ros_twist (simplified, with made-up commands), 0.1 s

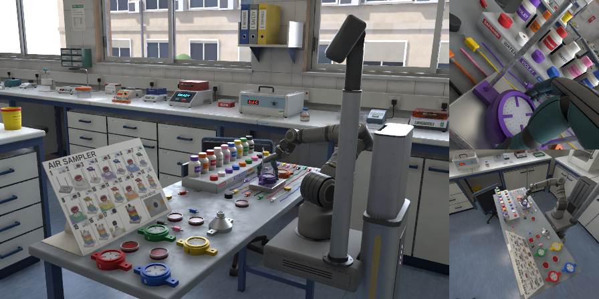R 387 -300 50, 0 4 -100, 100 1 0, 73, tips 12 -4 105, 18 83 105, 3 81 105. Base. Camera -358 1344 606, 49 -84 -24, -86 -51 1

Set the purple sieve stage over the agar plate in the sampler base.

twist: {linear: {x: 0.000, y: 0.000, z: 0.000}, angular: {x: 0.00, y: 0.00, z: 0.00}}
gripper: {position: 0.059}
thumb: {thumb_x: 0.000, thumb_y: 0.000, thumb_z: 0.000}
index: {index_x: 0.000, index_y: 0.000, index_z: 0.000}
middle: {middle_x: 0.000, middle_y: 0.000, middle_z: 0.000}
cmd_vel: {linear: {x: 0.000, y: 0.000}, angular: {z: 0.00}}
